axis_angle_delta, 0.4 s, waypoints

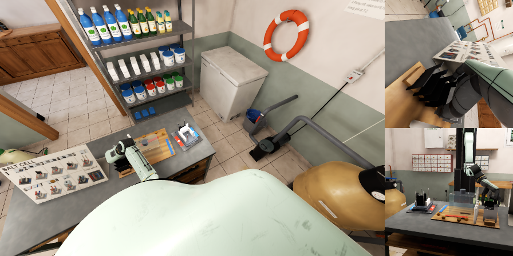R 680 91 91, 39 -12 -91, 29 96 0, 51, tips 20 7 149, 19 102 149, 8 53 82, -13 49 73. Base. Camera 84 -49 940, 43 -39 -82, -67 -74 0

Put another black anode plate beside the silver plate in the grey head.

position: 0.0 0.0 3.7; rotation: 0.91 0.21 -0.37 0.3; gripper: 3.6; thumb: -0.1 0.6 0.0; index: 0.0 -0.6 0.0; middle: 0.0 0.0 -0.1
base: 0.0 0.0 -0.1
